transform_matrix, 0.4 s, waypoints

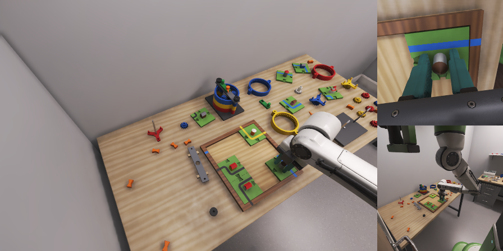R 488 -289 32, 1 2 -100, -99 14 -1, 28. Base. Head -41 54. Camera 498 147 658, 44 -38 -81, -65 -76 0
matrix: -0.141 -0.990 0.014 0.488 -0.990 0.141 0.022 -0.289 -0.024 -0.011 -1.000 0.032; gripper: 0.028
base: 0.000 0.000 0.000
head: -0.709 0.945

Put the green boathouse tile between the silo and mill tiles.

matrix: -0.141 -0.990 0.001 0.487 -0.990 0.141 0.001 -0.290 -0.001 -0.001 -1.000 0.102; gripper: 0.032
